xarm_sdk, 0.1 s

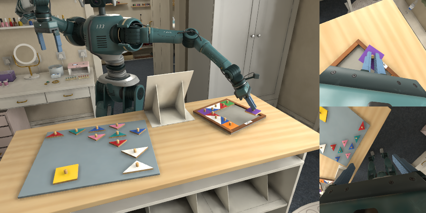R 416 18 405, 0 0 -100, 0 -100 0, 110. L -36 883 87, -4 58 -81, 100 8 1, 10. Base. Camera 1074 1006 613, -76 -47 -45, -51 86 -4
right.set_servo_cartesian([416.2, 17.6, 404.5, -180.0, 0.0, 0.0])
right.set_gripper_position(850)
left.set_servo_cartesian([-35.8, 883.2, 87.3, 179.4, -35.7, 95.1])
left.set_gripper_position(79)
base.move(0.0, 0.0, 0.0)

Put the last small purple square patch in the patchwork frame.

right.set_servo_cartesian([416.0, 17.7, 404.5, -180.0, 0.0, 0.0])
left.set_servo_cartesian([-73.2, 880.5, 75.9, 179.7, -35.7, 87.8])
left.set_gripper_position(0)
base.move(-0.2, -0.1, 0.0)
